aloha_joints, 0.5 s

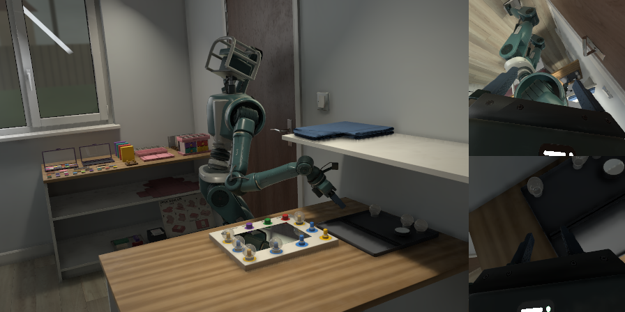R joints -21 31 49 106 -123 76 -29, 340 -563 78, 63 -3 -77, -3 -100 1, 54. L joints 153 -6 76 125 20 105 126, 101 362 418, 14 -57 -81, 84 -37 40, 110. Torso joints 380. Base. Camera -270 -2020 618, 14 97 -21, 99 -15 -6
[2.669, -0.106, 1.326, 2.186, 0.343, 1.828, 2.193, 1.00, -0.366, 0.533, 0.862, 1.858, -2.155, 1.319, -0.498, 0.49, 0.380, 0.000, 0.000, 0.000]

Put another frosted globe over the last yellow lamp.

[2.669, -0.105, 1.326, 2.188, 0.343, 1.825, 2.192, 1.00, -0.068, 0.561, 0.535, 1.753, -2.504, 1.252, -0.138, 0.49, 0.381, 0.000, 0.000, 0.000]
